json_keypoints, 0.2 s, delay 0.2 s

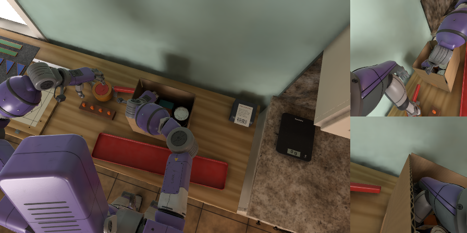R 534 97 125, 3 14 -99, 96 -27 -1, 64, tips 15 12 125, 21 91 126, 4 92 125, -13 87 121. L 436 262 368, 0 0 -100, -85 53 0, 82, tips 15 2 124, 21 -95 126, 4 -95 126, -13 -96 122. Base. Camera 132 -187 1219, 33 10 -94, 31 -95 1
{"right": {"points": [530.1, 80.0, 243.6, 493.1, 108.2, 125.3, 574.3, 85.1, 124.5], "thumb": [15.3, 12.0, 124.6], "index": [21.1, 90.8, 126.1], "middle": [4.1, 92.1, 125.3], "ring": [-12.7, 86.5, 121.3]}, "left": {"points": [435.4, 262.3, 488.3, 392.2, 289.3, 368.2, 479.0, 235.2, 368.4], "thumb": [15.4, 1.9, 124.3], "index": [21.0, -95.2, 125.8], "middle": [3.9, -95.5, 125.6], "ring": [-12.7, -96.0, 121.6]}, "base": [0.0, 0.0, 0.000]}

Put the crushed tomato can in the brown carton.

{"right": {"points": [529.8, 79.7, 223.8, 500.2, 105.9, 105.3, 567.0, 86.9, 104.7], "thumb": [17.0, 54.2, 111.7], "index": [19.8, 67.7, 125.1], "middle": [4.5, 72.6, 122.4], "ring": [-11.9, 81.3, 121.7]}, "left": {"points": [435.2, 262.2, 488.0, 391.9, 289.2, 368.0, 478.7, 235.0, 368.1], "middle": [3.9, -95.3, 125.6], "ring": [-12.6, -96.7, 121.5]}}
